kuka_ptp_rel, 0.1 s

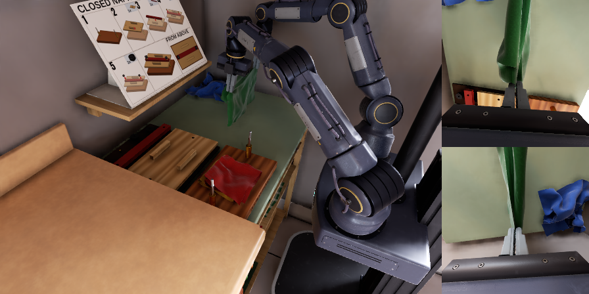R joints -13 34 -38 65 0 72 -108, 567 -368 187, 12 -6 -99, 99 0 12, 2. L joints -34 63 11 37 -29 88 -49, 572 -114 187, 12 -1 -99, -99 0 -12, 2. Torso joints 438. Base. Camera 161 797 680, 35 -71 -61, -89 -45 1

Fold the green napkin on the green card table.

R: GRIP(1.4)
L: GRIP(4.9)
